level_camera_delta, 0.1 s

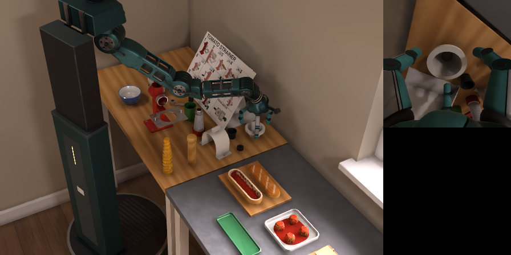R 281 1420 1754, -1 100 0, -89 -1 -46, 114, tips 0 -65 152, 56 33 152, -56 33 152. Base. Camera 2335, 0 63 78, 100 0 0

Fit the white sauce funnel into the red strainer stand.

R500505500500500500501t500500501i500500500m500500500 B500500500
